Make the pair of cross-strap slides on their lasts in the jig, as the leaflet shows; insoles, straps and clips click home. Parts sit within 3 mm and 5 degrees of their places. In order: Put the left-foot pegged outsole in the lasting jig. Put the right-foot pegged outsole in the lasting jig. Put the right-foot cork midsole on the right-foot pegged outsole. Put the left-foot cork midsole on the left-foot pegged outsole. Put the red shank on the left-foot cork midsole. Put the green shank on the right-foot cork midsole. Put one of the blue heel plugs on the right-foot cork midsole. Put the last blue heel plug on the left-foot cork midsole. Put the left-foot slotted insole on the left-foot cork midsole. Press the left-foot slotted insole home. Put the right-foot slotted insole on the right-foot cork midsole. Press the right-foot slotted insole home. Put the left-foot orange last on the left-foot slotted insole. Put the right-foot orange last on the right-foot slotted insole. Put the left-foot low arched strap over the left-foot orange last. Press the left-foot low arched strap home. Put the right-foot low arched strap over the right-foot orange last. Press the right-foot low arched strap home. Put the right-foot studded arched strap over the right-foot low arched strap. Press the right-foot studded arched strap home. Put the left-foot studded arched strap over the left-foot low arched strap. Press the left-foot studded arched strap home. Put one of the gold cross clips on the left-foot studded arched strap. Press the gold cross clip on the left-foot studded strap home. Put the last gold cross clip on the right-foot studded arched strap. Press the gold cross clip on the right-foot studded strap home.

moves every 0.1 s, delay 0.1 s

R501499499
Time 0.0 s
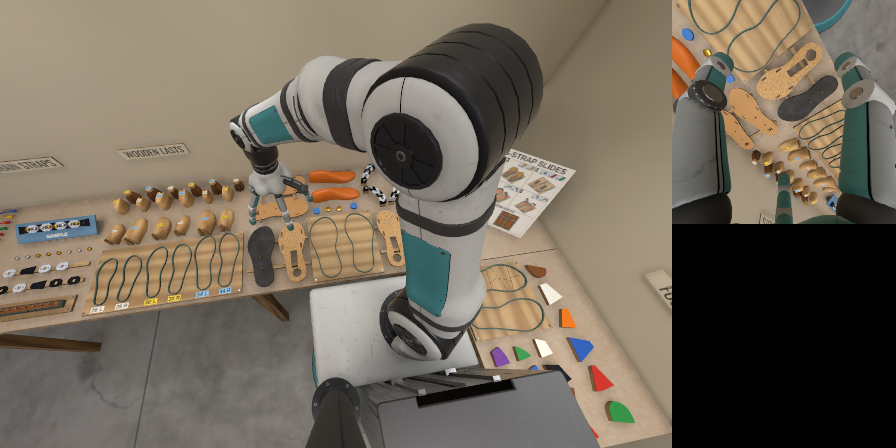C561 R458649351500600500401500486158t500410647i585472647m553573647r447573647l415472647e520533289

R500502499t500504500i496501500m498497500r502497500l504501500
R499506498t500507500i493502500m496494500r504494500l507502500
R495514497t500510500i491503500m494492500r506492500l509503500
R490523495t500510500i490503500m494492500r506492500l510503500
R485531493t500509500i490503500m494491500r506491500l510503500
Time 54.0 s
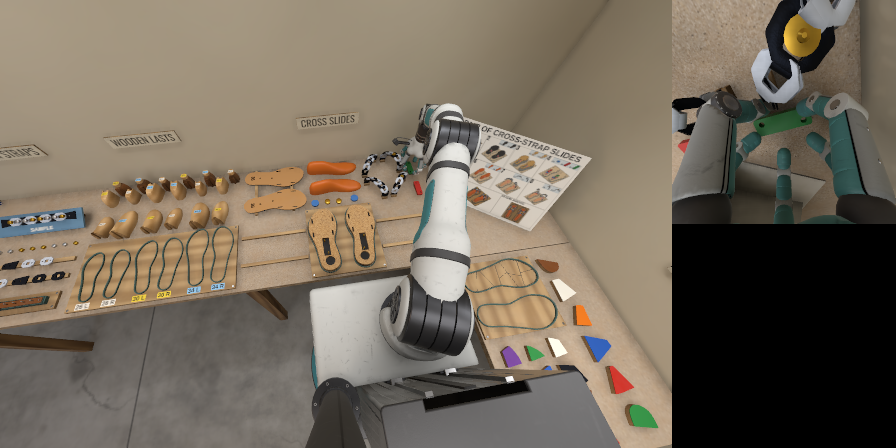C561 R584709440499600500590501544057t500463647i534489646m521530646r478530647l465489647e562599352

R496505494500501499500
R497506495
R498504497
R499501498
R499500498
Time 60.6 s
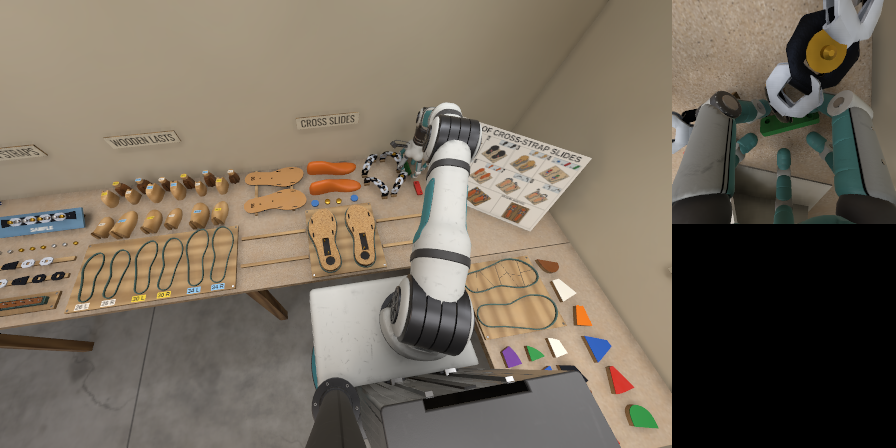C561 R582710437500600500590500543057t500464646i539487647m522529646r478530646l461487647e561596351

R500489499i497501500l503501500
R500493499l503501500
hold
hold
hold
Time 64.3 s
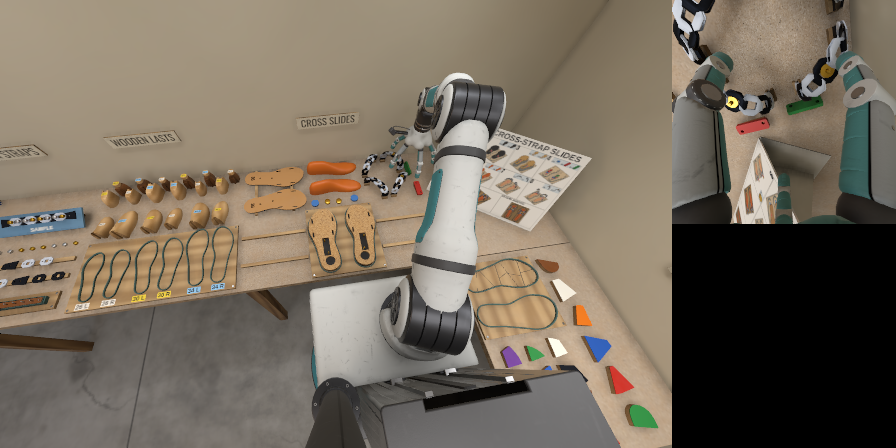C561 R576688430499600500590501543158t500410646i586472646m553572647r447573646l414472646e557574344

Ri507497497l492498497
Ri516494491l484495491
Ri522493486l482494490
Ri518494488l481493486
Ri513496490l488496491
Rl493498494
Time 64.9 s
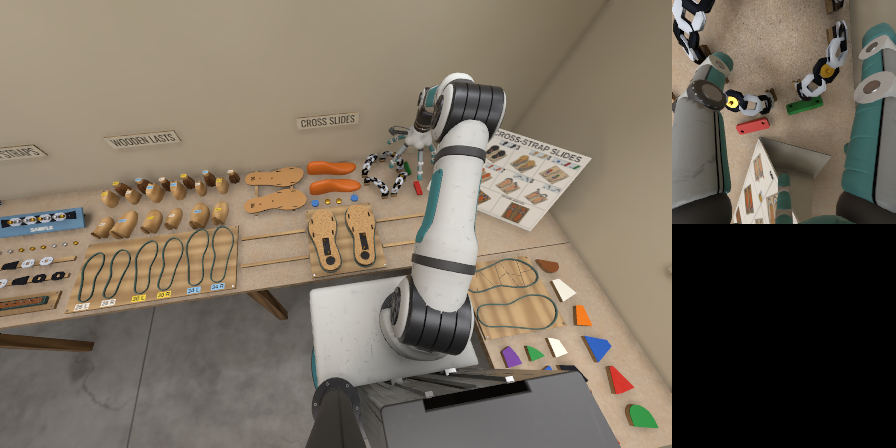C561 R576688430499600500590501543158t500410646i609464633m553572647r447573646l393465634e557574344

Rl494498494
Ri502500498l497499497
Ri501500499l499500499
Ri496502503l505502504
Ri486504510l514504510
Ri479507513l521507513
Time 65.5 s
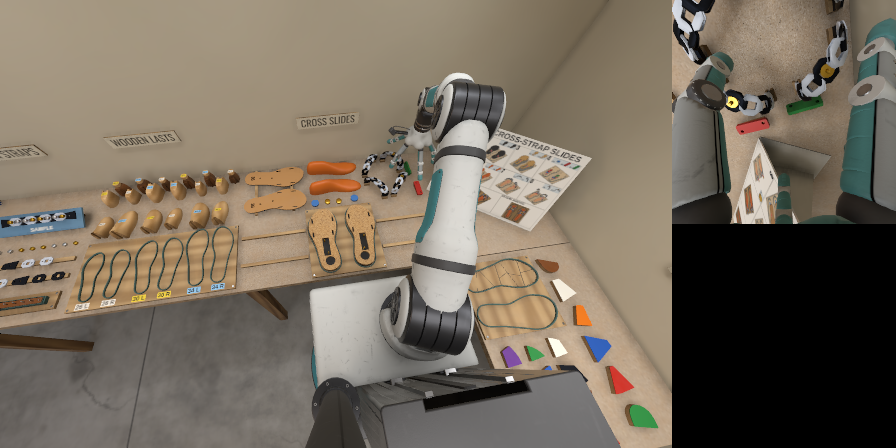C561 R576688430499600500590501543158t500410646i607465634m553572647r447573646l393466635e557574344

Ri482506510l518506509
Ri490503504
Ri496501500l504501500
hold
hold
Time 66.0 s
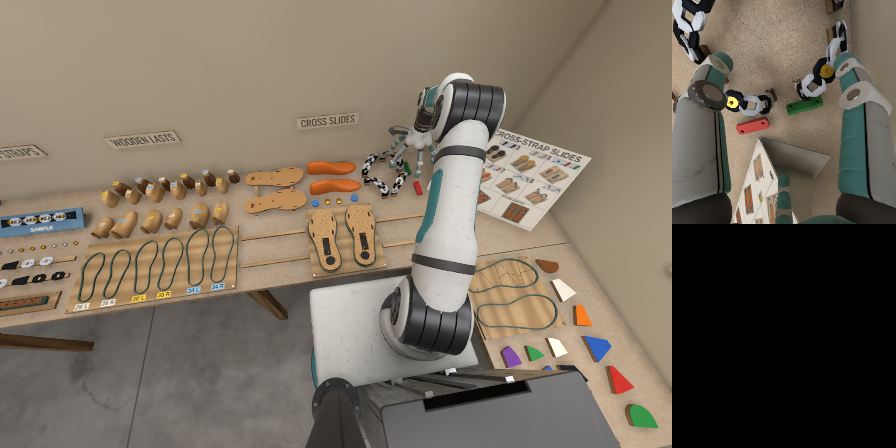C561 R576688430499600500590501543158t500410646i585472647m553572647r447573646l415472647e557574344

R500496498t500503500i498501500m498498500r502497500l503501500
R500494498t500507500i494502500m496495500r504494500l506502500
R502496495t500509500i491503500m494492500r506492500l509503500
R504498492t500510500i490503500m494492500r506491500l509503500
R507498487t500509500i490503500m494492500r506491500l510503500
R509499482500501500500t500507500i490503500m494492500r506491500l510503500
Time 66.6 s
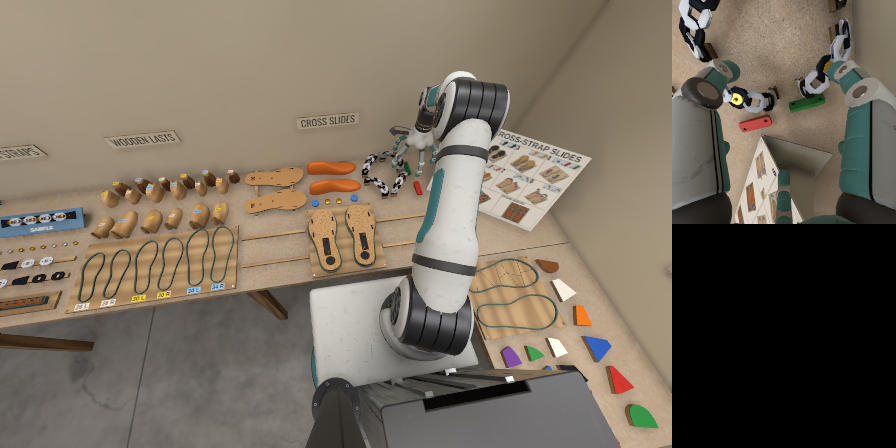C561 R576687429499600500590500543143t500420647i576475647m547564647r453564647l424475647e557572343

R511499477t500506500i490503500m494491500r507491500l510503500
R512499474500501500500t500506500i490503500m494491500r507491500l510503500
R514499472t500506500i490503500m494491500r507491500l510503500
R514501472500501500500t500507500i490503500m493491500r507491500l510504500
R512505475t500508500i490504500m493491500r507490500l511504500
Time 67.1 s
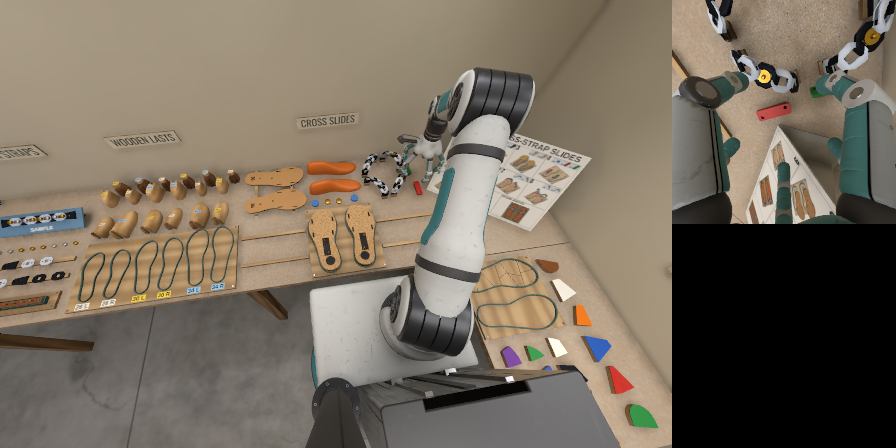C561 R582687416499600500591500542115t500431647i561480647m538552647r463551647l439480647e560564337

R510512480500501499500t500509500i489504500m493491500r507490500l511504500
R507522486t500509500i489504500m493491500r507490500l511503500
R504529490t500509500i489504500m493491500r503495500l511503500
R502532493t500509500i495502500m497496500r503496500l505502500
R501529497t500509500i495502500m497496500r502497500l505502500
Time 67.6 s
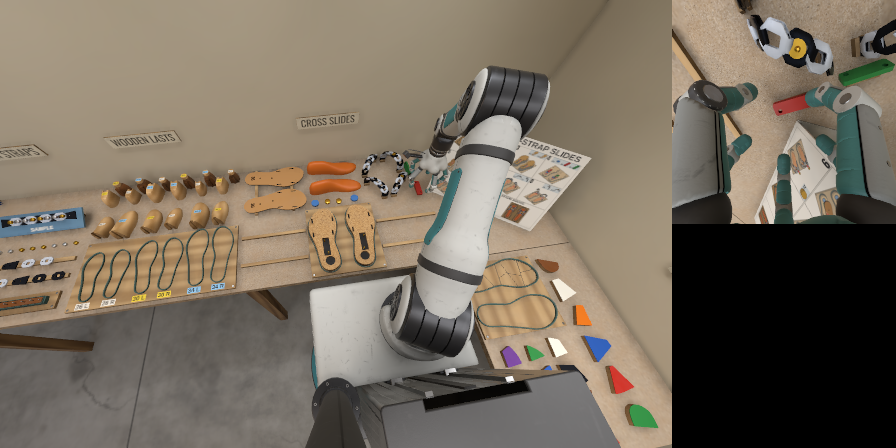C561 R587696407500600500591500541084t500444647i546485647m528539647r473538647l454485647e563564336

R500520499t500510500
R500512499t500505499i491503498m495492498r505494498l509503498
Rt500518495i473508490m484477490r516478491l527509490
Rt500502500i500499500m501500500r500501500l499500500
Rt500500501m504506502r496506502l493498502
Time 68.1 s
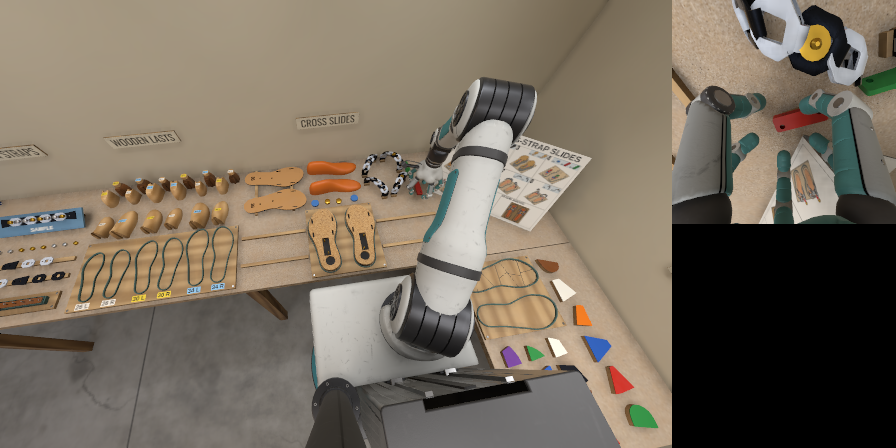C561 R587706406500600500591500541059t500458646i534489645m521528645r479529645l467489645e565570339

R499499499l486495504
Ri507498501
hold
R500500499t500503500i496502500m497497500r502497500l504501500
R500502499500501501500t500505500m497496500r503496500
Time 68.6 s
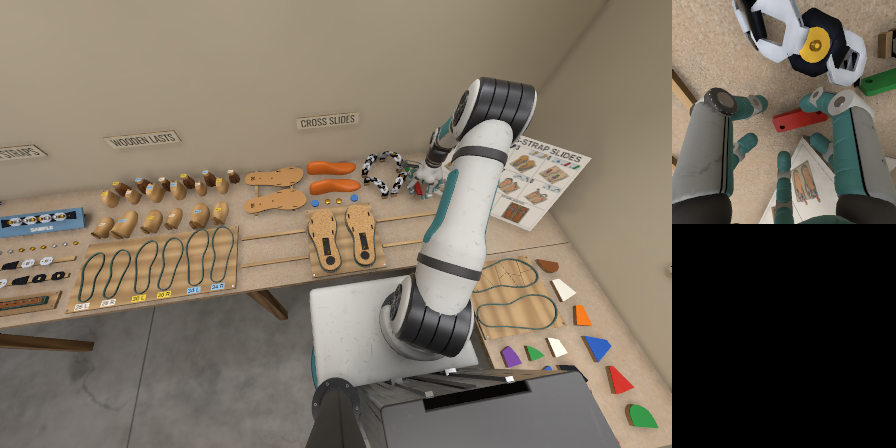C561 R587706406500600500591500541068t500458647i540487646m525534647r475534646l460487646e564570339

R500505499t500505500m497496500
R501508499500500500500t500505500i495501500m497496500r503496500l504502500
R500509499t500505500i495501500m497496500r503496500l504502500
R500507499t500505500i495501500m497496500r503496500l504501500
R500504500t500505500i495502500m497496500r503496500l504501500
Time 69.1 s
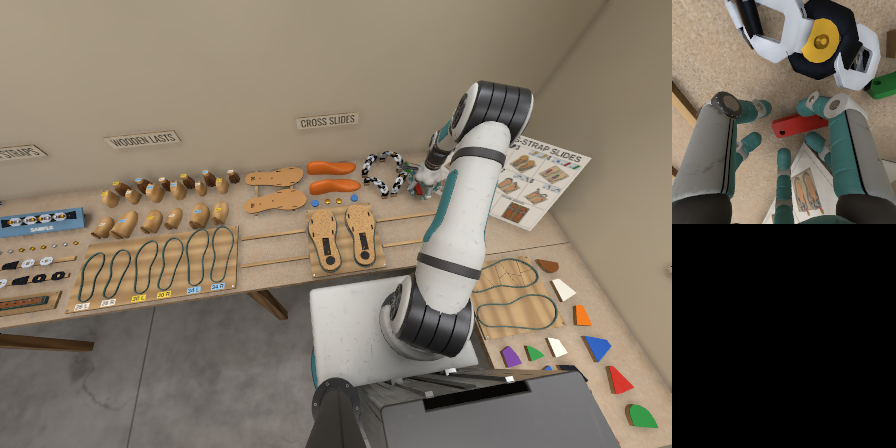C561 R587710406500600500592500540055t500465647i534489647m520529647r479529646l466489646e565572341

Rt500505500i495502500m497496500r503496500l504501500
Rt500505500i495502500m497496500r503496500l504501500
Rt500505500i500501500m500499500r503496500l504501500
Rt500505500i501500500r503496500l504501500
Rt500505500r503496500l504502500
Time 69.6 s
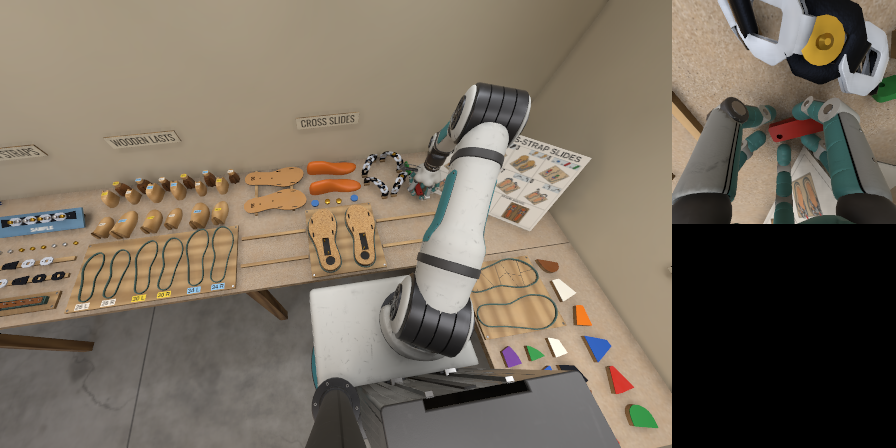C561 R587711407500600500592500540041t500473647i528490647m517525647r483524647l471491646e565573341

Rt500505500r503496500l504502500
Rt500505500r503496500l505502500
Rt500505500r503496500l505501500
Rt500505500r503496500l505501500
Rt500505500r503496500l505501500
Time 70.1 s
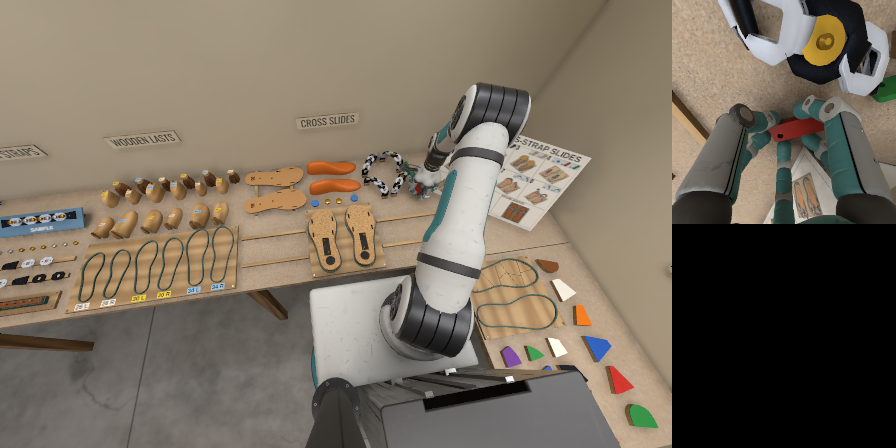C561 R587711406500600500592500540032t500480647i530490647m518525647r487518647l477493647e565573341

Rt500500499r503495500l505502500
Rt500502499i497502499m498496499r502497499l502501499
Rt500505497i492503497m495493497r504494496l506502496
Ri494503498m496494498r502495496l504501497
Rt500504498i496502498m498496498
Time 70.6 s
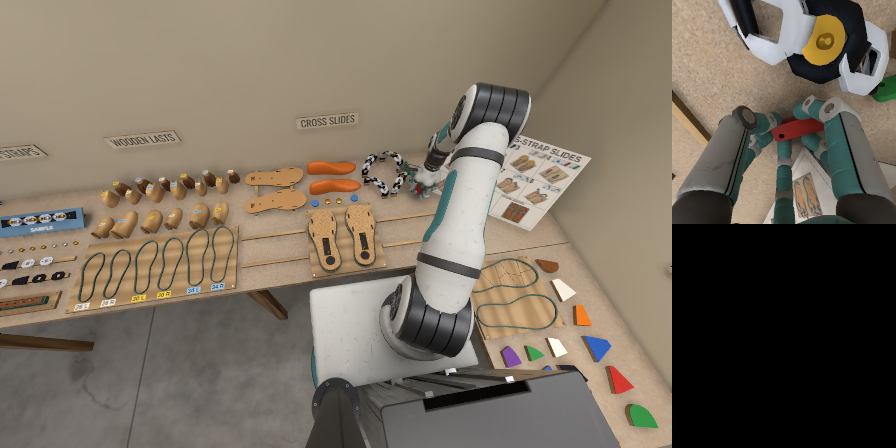C561 R587711406500600500592500540028t500482647i529490647m517524647r489516647l481494647e565573341

Ri498502499m500497499
R500496499
R500490499
R497480497
R493468494
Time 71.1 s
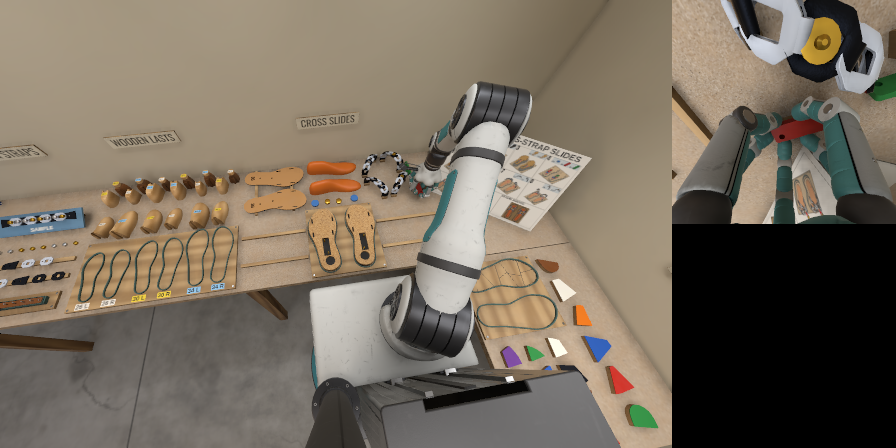C561 R587710406500600500592500540027t500483646i527490646m516524646r489516646l481494646e565572340

R485459487
R475455480t500504498i497503499m500496499r501494498
R465461474m500495498r501493497l504501498
R456471468t500505498m499495498l505501498
R452483464
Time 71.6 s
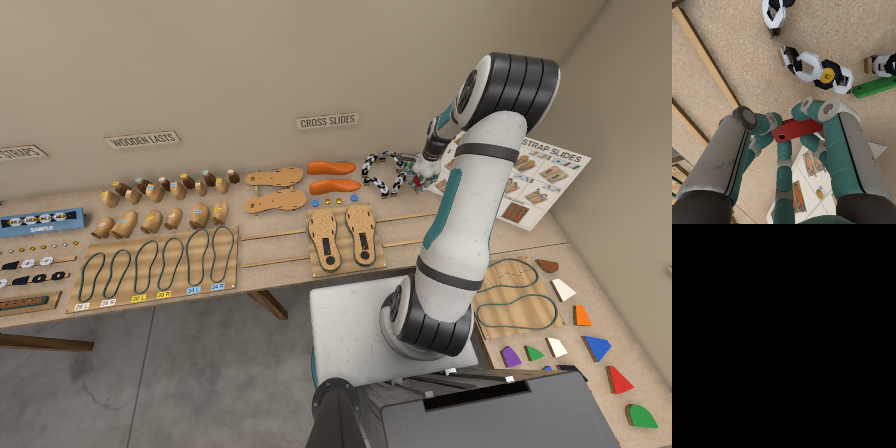C561 R577689399500600501591500540027t500483646i527490646m516524646r489516646l481494646e557554329

R451493463i496504498
R451498463m500495499
R451499464
R451500463
R451501463500499501500
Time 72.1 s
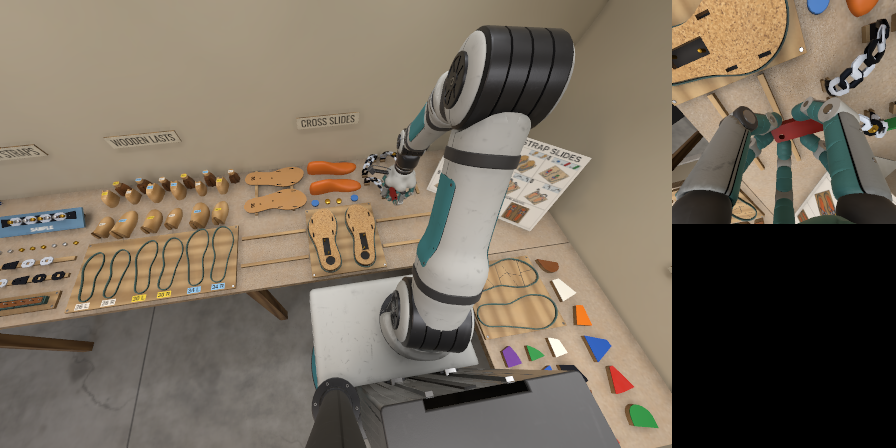C561 R550685379500600501592500540027t500483647i527490646m516524646r489516646l481494646e544542316

R452503463
R452507464
R452513464
R451518464
R451522463
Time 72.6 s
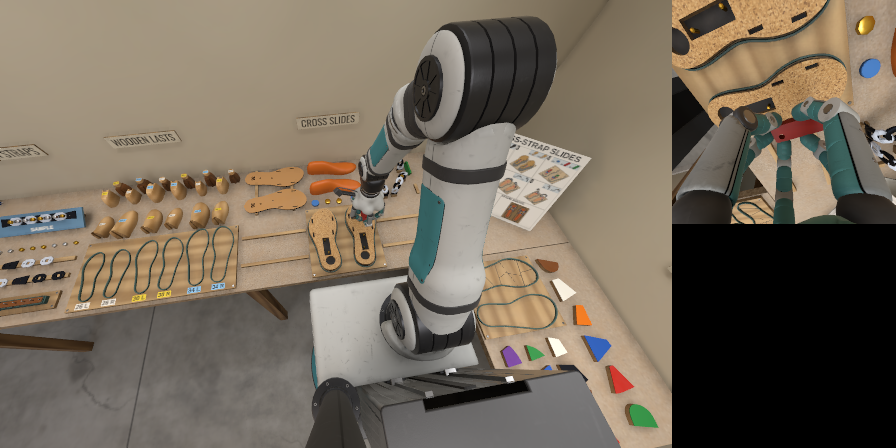C561 R522689360500600501591499541027t500483647i527490646m516524646r489516646l481494646e532538309

R452525464
R456524467500499501500
R463520471
R472514478
R482509487
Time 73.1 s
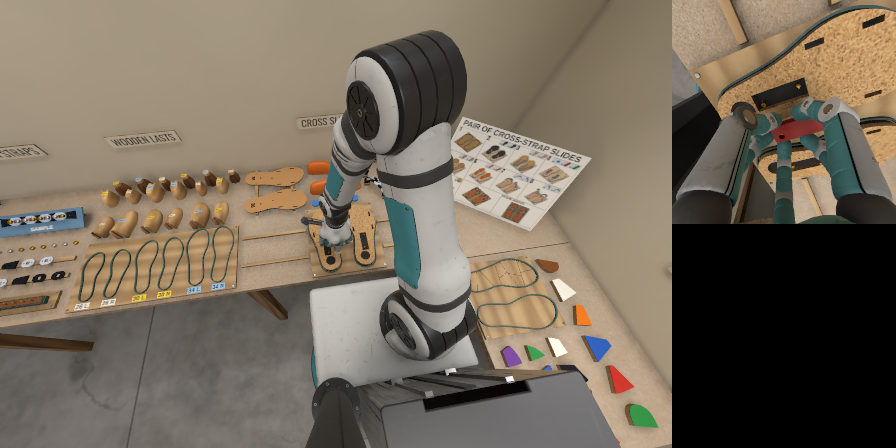C561 R498701342500600501591499542027t500483647i527490646m516524646r489516646l481494646e516543311

R491504493
R497501497
hold
hold
Ri497504499m501494499r501493497l505502498
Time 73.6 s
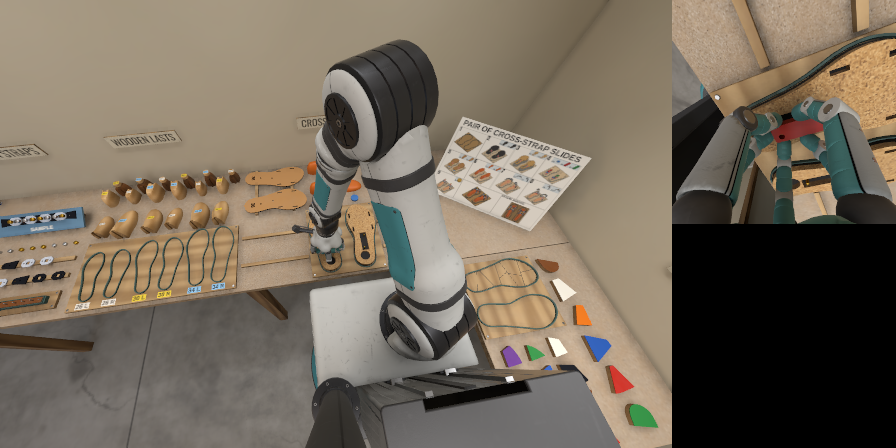C561 R492704338500600501591500542027t500483647i527490646m516524646r489516646l481494646e511544311

hold
hold
R502500500
hold
hold
